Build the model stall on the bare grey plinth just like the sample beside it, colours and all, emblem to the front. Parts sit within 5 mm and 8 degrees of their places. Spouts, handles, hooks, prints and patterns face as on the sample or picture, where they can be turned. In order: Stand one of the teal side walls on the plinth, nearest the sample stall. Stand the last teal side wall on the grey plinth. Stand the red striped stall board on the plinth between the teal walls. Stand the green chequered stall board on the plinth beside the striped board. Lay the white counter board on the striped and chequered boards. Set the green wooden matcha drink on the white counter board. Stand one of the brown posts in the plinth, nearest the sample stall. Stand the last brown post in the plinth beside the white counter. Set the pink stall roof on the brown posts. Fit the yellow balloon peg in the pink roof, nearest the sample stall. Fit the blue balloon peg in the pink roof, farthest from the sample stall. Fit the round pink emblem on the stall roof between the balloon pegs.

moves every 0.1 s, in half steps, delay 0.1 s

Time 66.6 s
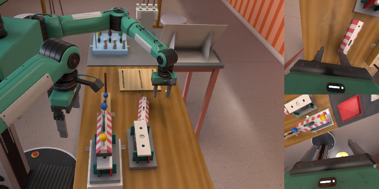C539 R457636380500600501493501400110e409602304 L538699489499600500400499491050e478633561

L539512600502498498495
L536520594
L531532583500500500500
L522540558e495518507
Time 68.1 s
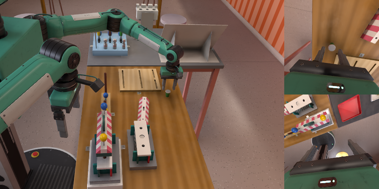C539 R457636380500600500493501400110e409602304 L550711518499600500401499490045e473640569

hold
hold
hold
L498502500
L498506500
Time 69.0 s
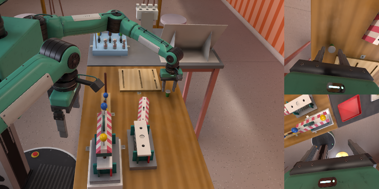C539 R457636380500600500493501400110e409602304 L550714517499600500401499490045e473641569

L498516500
L498508500
hold
hold
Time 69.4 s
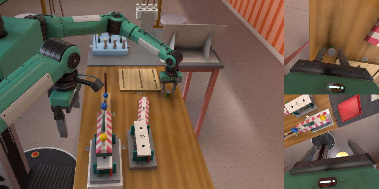C539 R457636380500600500493501400110e409602304 L550718517499600500401499490045e474643568

L496498501500500500460
L496498502500500500460
L498498502500500500469
hold
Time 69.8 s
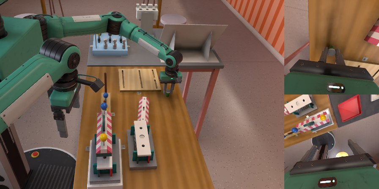C539 R457636380500600500493501400110e409602304 L550718517499600500401499490026e474643568

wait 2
L498492500
L498484498
L495464495
L492446485e505472495
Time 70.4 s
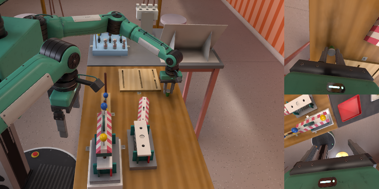C539 R457636380500600500493501400110e409602304 L550716517499600500401499490026e474643568

L483432460
L471434435
L465446414
L461460402e521482461
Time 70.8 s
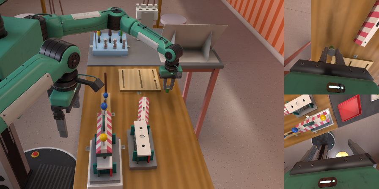C539 R457636380500600500493500400110e409602304 L547704509500600500401500490026e474636568

L458472396e522482455
L456478397
L456478395
L458476396
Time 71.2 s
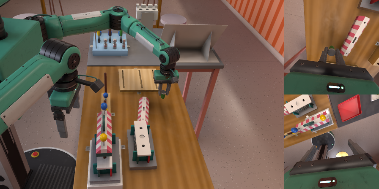C539 R457637380500600500493500400110e409603304 L538698488500600501401500490026e478633559

L456480395e524492436
L456480397e522490435
L456480397498500500500e521488429
L458480396e519492425
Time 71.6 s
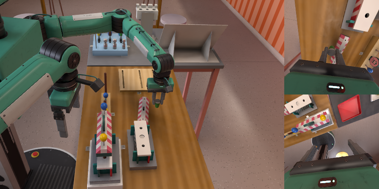C539 R457636380501600500493501400110e409602304 L529693466500600501401500490026e483631547

L458478396e516492421
L457480399e514490418
L457484399
L459490402
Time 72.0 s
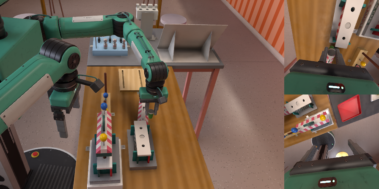C539 R457636380500600501493501400110e409602304 L521690444499600500401499490026e487628531

L465504420
L474516439
L484522466
L493522489
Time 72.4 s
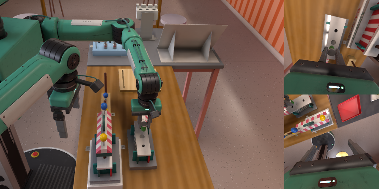C539 R457637379501600501493501400110e409602304 L513690426499600500401499490026e488629516

L498516500
L498508502
L498502502
hold
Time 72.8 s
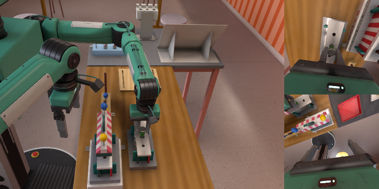C539 R457636380500600501493501400110e409602304 L513694424499600500401499490026e488632514

hold
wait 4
L499498504
hold
hold
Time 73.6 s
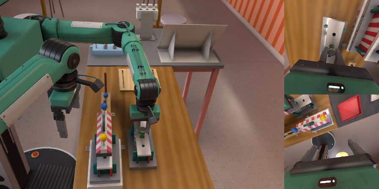C539 R457636380500600501493501400110e409602304 L513694424499600500401499490026e488632514

hold
L498502500
L498506498e499498494
L498508500
L498506500
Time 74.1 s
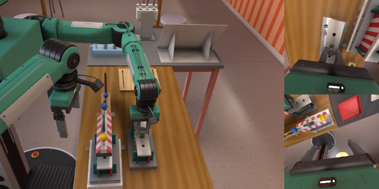C539 R457636380501600501493501400110e409602304 L513695424499600500401499490026e488632514

L498506502
L498506502
L498506502
L498506502
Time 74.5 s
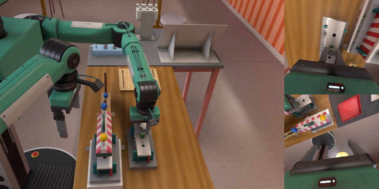C539 R457636380500600501493501400110e409602304 L513697424499600500401499490026e488632514

hold
hold
L498498502
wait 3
L498498502500500500515
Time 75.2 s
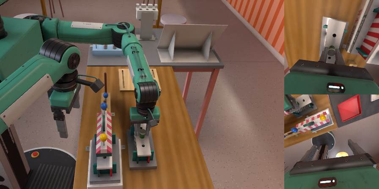C539 R457636380500600501493501400110e409602304 L513697424499600500401499490026e488632514

hold
hold
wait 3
L498494502
L496488502
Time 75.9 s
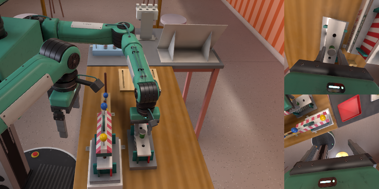C539 R457636380500600501493501400110e409602304 L513697424499600500401499490041e488632514

L496470502
L496448502
L487424510
L474414519500500500497e496452519
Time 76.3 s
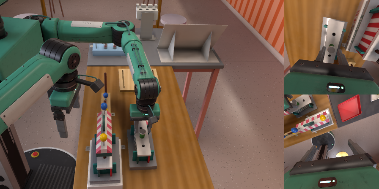C539 R457636380500600501493501400110e409602304 L513692424499600500401499490041e488630514

L454414532
L435424545500500500497
L420442553
L413458558500500502497
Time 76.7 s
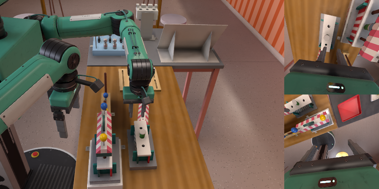C539 R457636380500600501493501400110e409602304 L504675430500600500400500490035e486620522

L407470562e488478564
L407476562e486478562
L409492560e487490556
L418508555e490504546
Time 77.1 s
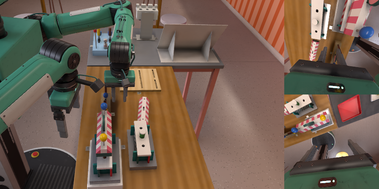C539 R457636380500600501493501400110e409602304 L486668442500600500400500490032e484615536

L443528540e494514533
L468540520500500502497
L487534508
L495518505
